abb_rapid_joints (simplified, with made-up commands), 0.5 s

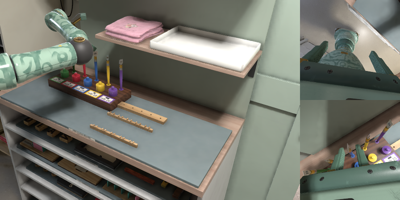R joints 99 49 -86 91 83 -113 -58, 627 -397 1094, 49 -52 -70, -72 -70 1, 30. L joints 130 13 -84 100 164 -118 131, 349 -1 1213, 0 0 -100, 0 -100 0, 110. Torso joints 326. Base. Camera -634 -789 1609, 85 7 -52, 11 -99 5
T_ROB_R: MoveAbsJ [98.8,49.3,-85.6,91.3,82.8,-113.5,-58.4], v10, fine, tool0;
T_ROB_R: g_MoveTo 29.9;
T_ROB_L: MoveAbsJ [130.0,13.0,-84.4,100.0,163.8,-118.5,130.6], v10, fine, tool0;
T_ROB_L: g_MoveTo 110.0;
Set_torso [325.5];
Set_base [0.0,0.0,0.0];

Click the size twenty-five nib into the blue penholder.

T_ROB_R: MoveAbsJ [93.4,63.6,-85.7,118.0,65.4,-100.6,-65.7], v300, fine, tool0;
Set_base [-0.1,-0.1,0.0];
